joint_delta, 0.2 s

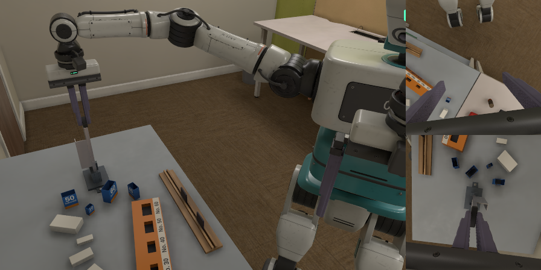R joints -7 108 -7 47 113 -92 84, 290 -754 973, 0 0 -100, 80 -60 0, 12. L joints 122 5 -95 73 121 -98 68, 441 -18 1079, 0 0 -100, 0 100 0, 128. Torso joints 300. Base. Camera 839 -104 1438, -75 -37 -55, -45 89 2

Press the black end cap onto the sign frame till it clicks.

R502498498502498502501488 L500500500501500500500500 B500500500
